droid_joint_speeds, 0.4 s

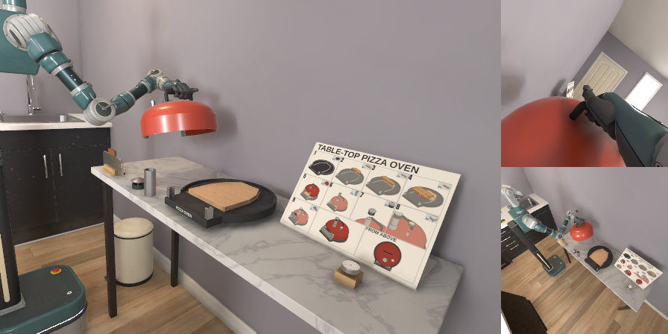R joints 31 19 -10 94 -54 -105 64, 559 -419 1189, 8 -58 -81, 4 -81 59, 0, tips 54 100 78, 22 51 81, 5 53 82, -12 49 79, -29 47 76. Torso joints 906. Base. Camera -209 -1512 1284, 72 64 -26, 68 -73 9

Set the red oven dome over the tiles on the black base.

[0.01, -0.01, 0.01, -0.01, 0.01, -0.01, -0.02, 1.00, 0.000, 0.000, 0.000, 0.000, 0.000, 0.000, 0.000, 0.000, 0.000, 0.000, 0.000, 0.000, 0.000, 0.000, 0.000, 0.000, -0.049, -0.108, 0.049]
